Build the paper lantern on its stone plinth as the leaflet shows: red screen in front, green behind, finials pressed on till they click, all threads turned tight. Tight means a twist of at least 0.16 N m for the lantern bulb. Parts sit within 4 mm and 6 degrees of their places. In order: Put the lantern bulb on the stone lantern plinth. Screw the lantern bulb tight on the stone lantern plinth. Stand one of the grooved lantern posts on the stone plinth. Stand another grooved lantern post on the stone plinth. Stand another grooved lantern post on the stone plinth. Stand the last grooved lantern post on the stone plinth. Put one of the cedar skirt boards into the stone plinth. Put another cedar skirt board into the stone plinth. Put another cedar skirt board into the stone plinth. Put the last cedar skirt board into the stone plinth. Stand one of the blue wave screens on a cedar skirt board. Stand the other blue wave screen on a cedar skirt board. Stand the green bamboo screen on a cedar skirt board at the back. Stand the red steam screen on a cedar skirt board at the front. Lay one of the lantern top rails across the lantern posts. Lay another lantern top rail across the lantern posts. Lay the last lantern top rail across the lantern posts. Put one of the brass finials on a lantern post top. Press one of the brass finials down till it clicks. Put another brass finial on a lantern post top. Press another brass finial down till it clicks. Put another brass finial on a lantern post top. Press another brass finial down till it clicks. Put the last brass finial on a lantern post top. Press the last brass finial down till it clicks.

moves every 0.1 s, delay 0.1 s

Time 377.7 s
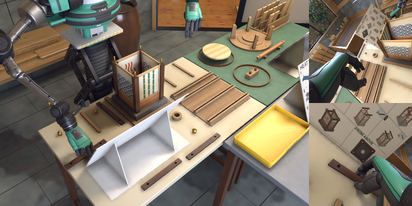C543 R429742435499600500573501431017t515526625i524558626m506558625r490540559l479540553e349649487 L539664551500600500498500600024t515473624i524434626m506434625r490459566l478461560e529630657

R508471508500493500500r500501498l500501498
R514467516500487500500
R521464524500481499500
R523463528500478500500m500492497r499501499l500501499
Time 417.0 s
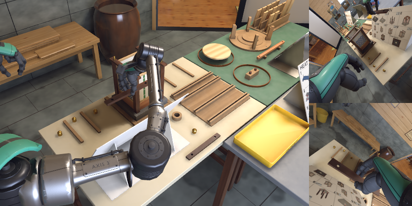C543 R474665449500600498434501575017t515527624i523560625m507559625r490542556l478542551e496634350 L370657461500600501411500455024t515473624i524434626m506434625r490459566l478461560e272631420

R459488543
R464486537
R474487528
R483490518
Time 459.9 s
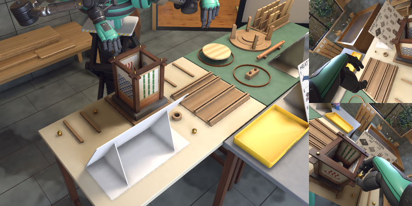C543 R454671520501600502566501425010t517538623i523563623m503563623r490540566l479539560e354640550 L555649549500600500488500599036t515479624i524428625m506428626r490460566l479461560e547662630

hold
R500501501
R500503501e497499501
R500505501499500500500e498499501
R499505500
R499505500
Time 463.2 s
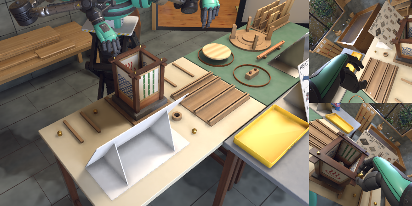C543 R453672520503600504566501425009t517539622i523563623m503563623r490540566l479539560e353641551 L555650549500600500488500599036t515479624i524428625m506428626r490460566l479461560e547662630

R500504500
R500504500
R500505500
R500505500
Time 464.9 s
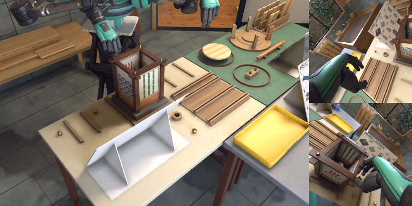C543 R454670520503600504566501425018t517535623i524568624m503568623r490540566l479539560e353640550 L555650549500600500488500599036t515479624i524428625m506428626r490460566l479461560e547662630

Rt499491501
Rt499492501i500500501m503500501
Rt499501501i500500501m502500501
Ri500497501m501497501
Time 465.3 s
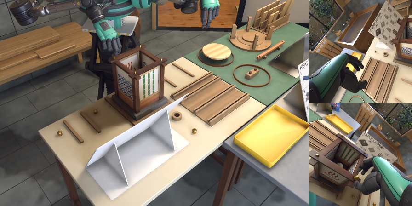C543 R454669520503600504566501425028t515526624i524569625m505569625r490540566l479539560e354639550 L555650549500600500488500599036t515479624i524428625m506428626r490460566l479461560e547662630

Ri500496500m501496500
Rt500505500i500495500m500495500
Ri500494500m500495500
Rt500504500m500496500
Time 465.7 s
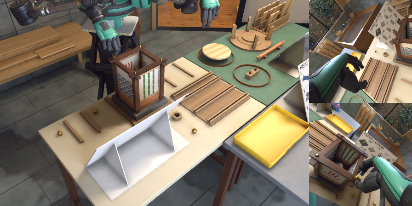C543 R454669520503600504566501425021t515530624i524566625m506566625r490540566l479539560e354639550 L555650549500600500488500599036t515479624i524428625m506428626r490460566l479461560e547662630

Rt500504500i500495500m500495500
Rt500504500i500494500m500495500
Rt500504500i500494500m500495500
Rt500504500i500494500m500495500
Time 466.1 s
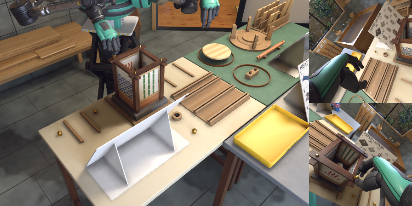C543 R454669520503600504566501425009t515535624i524560626m506560625r490540566l479539560e354639550 L555650549500600500488500599036t515479624i524428625m506428626r490460566l479461560e547662630

Rt500504500i500494500m500495500
Rt500505500i500495500m500495500
Rt500505500m500495500
Rt501512496i498493497m500494497r500500499l500500499
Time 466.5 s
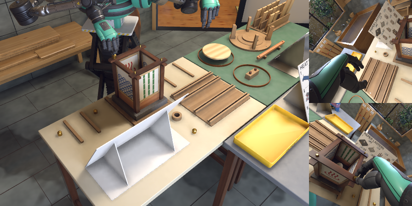C543 R454669520503600504566501425000t515541625i524552626m506553625r490540566l479539560e354639550 L555650549500600500488500599036t515479624i524428625m506428626r490460566l479461560e547662630

Rt503528486i496485493m499487492r500500497l501500497
Rt504532483i495483492m498485491
Rt503524488i495488494m499489494r500500497l501501497
Rt501513494i496495498m498494497r500500497l501501497
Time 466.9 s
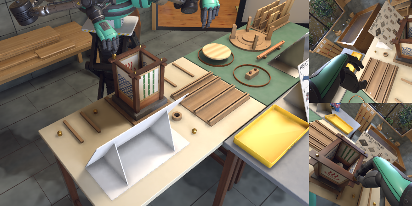C543 R454669520503600504566501425000t516547623i526548624m507550624r490540564l479539557e354639550 L555650549500600500488500599036t515479624i524428625m506428626r490460566l479461560e547662630

Rt501503498i499497499m498499500r500500497
Rt500498499i500498499m497502501r500500497l500500498
Rt501497500i500499500r500500497l500500498
R500502500r500501499l500501499
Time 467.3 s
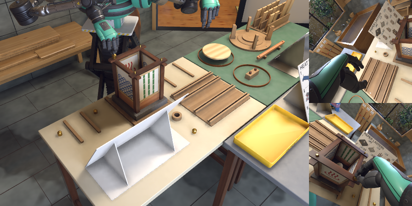C543 R454669520503600504566501425000t515546622i525550625m505551624r490540560l479540554e354639550 L555650549500600500488500599036t515479624i524428625m506428626r490460566l479461560e547662630

R500504500t501499500r499502500
R500506500l500500501
R500506500
R500506501r500500501
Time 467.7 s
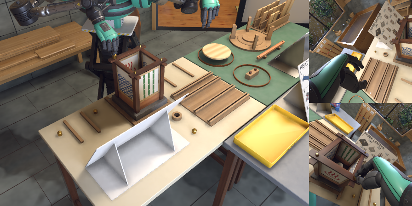C543 R454671519503600504566501425000t515544622i525551626m505550624r490541559l479541554e354640550 L555650549500600500488500599036t515479624i524428625m506428626r490460566l479461560e547662630

R500508501t501504499i499496499m500500501r500500502l500499502
R499510500
R499512500r500500502
R499513500i498496499m501501501l501500501
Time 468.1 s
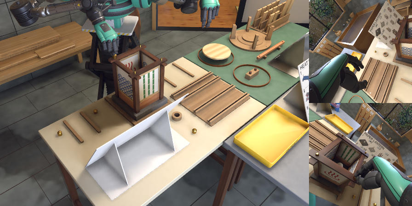C543 R454671520504600503566500425000t516544622i526550626m505548623r490541561l478540556e353641550 L555649549500600499488500599036t515479624i524428625m506428626r490460566l479461560e547662630

R499515500t500504500
R499517500t500505499i497495498r500500501
R500519500
R501501498500500500500
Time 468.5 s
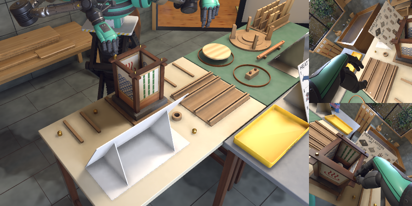C543 R454671520505600503566499425000t516545623i526552626m505549623r490541562l479540556e353641551 L555649550500600499488501599036t515479624i524428625m506428626r490460566l479461560e547662630

R500501499501500501500
R500502499501500501500
R500503501t500504499m500499500
hold
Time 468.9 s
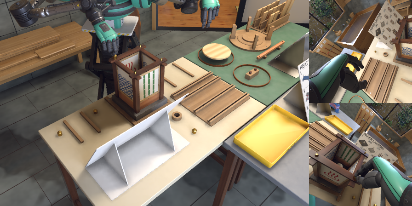C543 R454671519505600503566499425000t516545623i525551626m506550624r490541563l479540557e353641551 L556650549500600500488500599036t515479624i524428625m506428626r490460566l479461560e547662630

hold
hold
hold
R499495500501500501500t500502499i498497499m500501500l500500501
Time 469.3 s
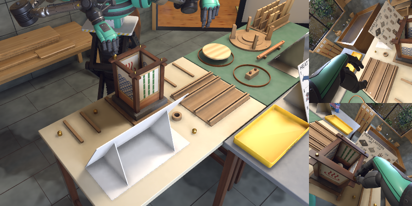C543 R454671519505600503566499425000t516545623i525551626m506549624r490541563l479540557e353641551 L555649549500600500488500599036t515479624i524428625m506428626r490460566l479461560e547662630

R498489499t499492501i499506500m501510501r500500502l500500502
R493488489500502501500t499481501i500516500m501519501
R485495480500503502500t499477502i500520500m500519501r500500502l500500502
R476511474500504502500t500483501i500516500m500514501
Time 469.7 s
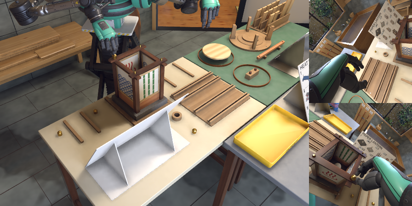C543 R452668516503600504565501424013t515534624i524560626m506563625r490541564l479540558e353639550 L556650549500600500488500599036t515479624i524428625m506428626r490460566l479461560e547662630

R471527472499505502500r500499501
R469543475499505502500m500503500r500499501l501499501
R470553480499505502500e482519514
R473561486499504502500e484522515
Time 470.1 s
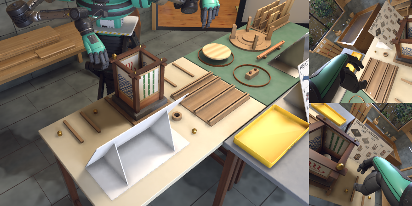C543 R440681506500600503560502420036t515521625i524572626m506572626r490540566l479539560e347643554 L555649549500600500488500599036t515479624i524428625m506428626r490460566l479461560e547662630

R477564490499503501500e488524515
R481567493499503501500e492526515
R484566495e497525513
R487563496e500524512
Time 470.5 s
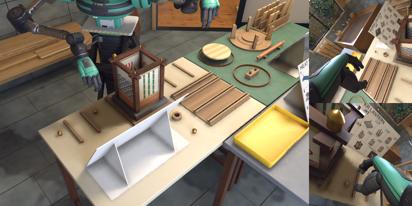C543 R431708502499600502556503417036t515521625i524572626m506573625r490540566l479539560e342653560 L555649549500600500488500599036t515479624i524428625m506428626r490460566l479461560e547662630

R490558497e503522510
R494545498e505517507
R497530499499501500500e504512504
R500514500
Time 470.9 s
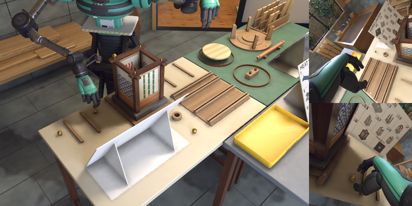C543 R427730500498600502556503417036t515521625i524572626m506573625r490540566l479539560e343662564 L555649549500600500488500599036t515479624i524428625m506428626r490460566l479461560e547662630

hold
R500499500
hold
hold
hold
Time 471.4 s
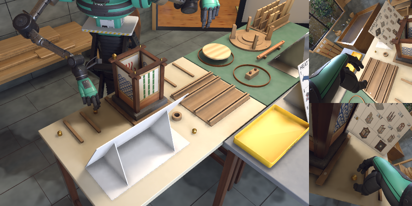C543 R427732501498600502555502417036t515521625i524572626m506573625r490540566l479539560e344664564 L555649549500600500488500599036t515479624i524428625m506428626r490460566l479461560e547662630

R501508499500499499500
R502517498
R501522499
R500521500
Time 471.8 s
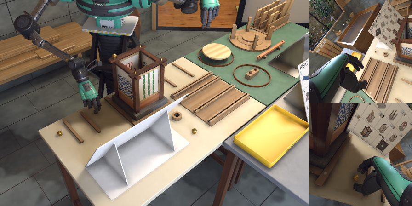C543 R428737500499600502556502417036t515521625i524572626m506573625r490540566l479539560e345665564 L555650549500600500488500599036t515479624i524428625m506428626r490460566l479461560e547662630

R500513500
R500505501499500500500
hold
hold
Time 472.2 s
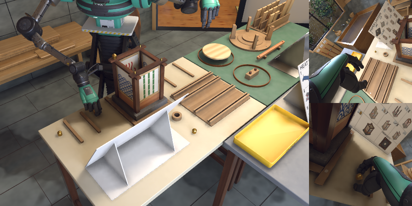C543 R428742500499600501556501417036t515521625i524572626m506573625r490540566l479539560e347668565 L555650549500600500488500599036t515479624i524428625m506428626r490460566l479461560e547662630

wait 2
Rt500510500i498496500m497495501
Rt502519497i498491498m498491497
Rt502519496i498491498m498491497
Rt503519495i499491498m500491497
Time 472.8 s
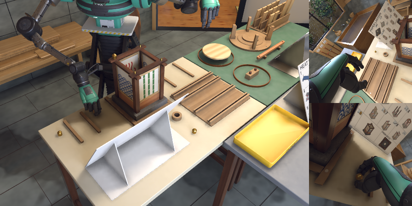C543 R428742500499600501556501417018t516533624i522566625m504566624r490540566l479539560e347668565 L555650549500600500488500599036t515479624i524428625m506428626r490460566l479461560e547662630

Rt503517494i499491497m500491496
Rt502518493i500491497
Rt500519493
Rt499519492m501494497
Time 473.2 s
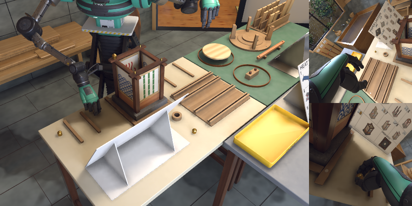C543 R428742500499600501556501417010t519539623i523564624m503563623r490540566l479539560e347668565 L555650549500600500488500599036t515479624i524428625m506428626r490460566l479461560e547662630

hold
hold
R500490500
R501478500
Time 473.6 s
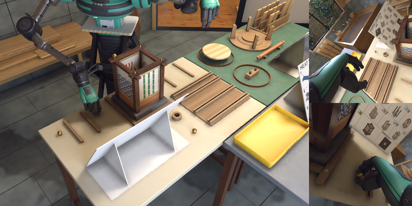C543 R428742500499600501556501417009t518540622i523564624m503565623r490540566l479539560e347668565 L555650549500600500488500599036t515479624i524428625m506428626r490460566l479461560e547662630

R506463499500499500500
R512452498e498480489
R518442496500498499500e502475484
R522438495501497499500
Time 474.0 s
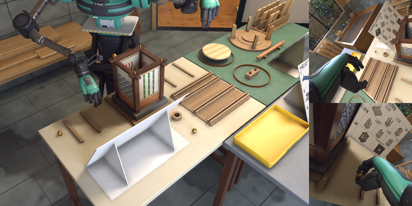C543 R431725500500600501557501418009t518540622i523564624m503565623r490540566l479539560e345663563 L555649549500600500488500599036t515479624i524428625m506428626r490460566l479461560e547662630

R525437494501497500500
R527437493501497500500
R529438492500496499500
R532440492500496499500e526472480
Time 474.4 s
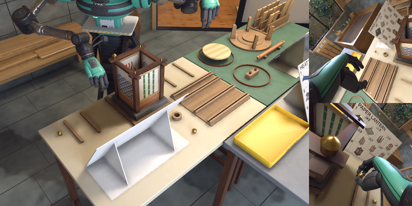C543 R442698497500600502560501420009t518540622i523564624m503565623r490540566l479539560e350653555 L555650549500600500488500599036t515479624i524428625m506428626r490460566l479461560e547662630

R537443492501496499500e533471480
R542447492501497499500e540473482
R549456493500497499500e546476485
R553466494500497500500e551477489
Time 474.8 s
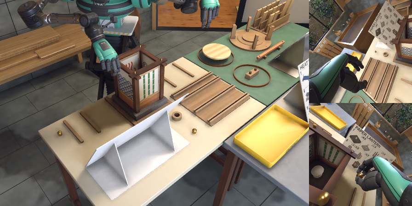C543 R458675493501600502565501424009t518540622i523564624m503565623r490540566l479539560e363641547 L555649549500600500488500599036t515479624i524428625m506428626r490460566l479461560e547662630

R550480497500498500500e545477494
R541493499e537477497
R525505499e520483500
R510510499e508490500
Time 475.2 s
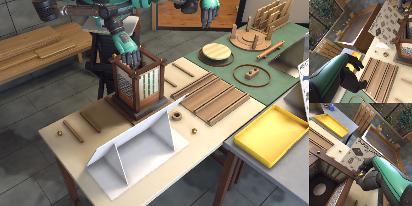C543 R478669492501600503567502426009t518541622i523564624m503565623r490540566l479539560e382631544 L556650549500600500488500599036t515479624i524428625m506428626r490460566l479461560e547662630

R502508499e501495500
R499504500
hold
hold
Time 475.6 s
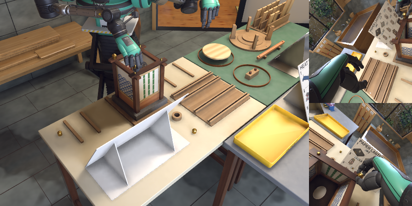C543 R479671492501600503566501425009t518541622i523564624m503565623r490540566l479539560e384628544 L555650549500600500488500599036t515479624i524428625m506428626r490460566l479461560e547662630

R500500500
R499501500
R499503500499500500500
R499504501
R499505501
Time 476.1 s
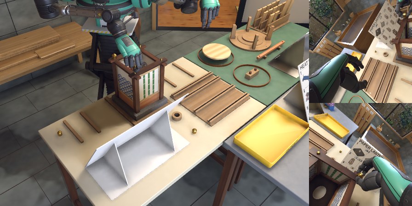C543 R479672492501600502566501425009t518541622i523564624m503565623r490540566l479539560e384629544 L555650549500600500488500599036t515479624i524428625m506428626r490460566l479461560e547662630

R500505500
R500505500
R500505500
R499504500
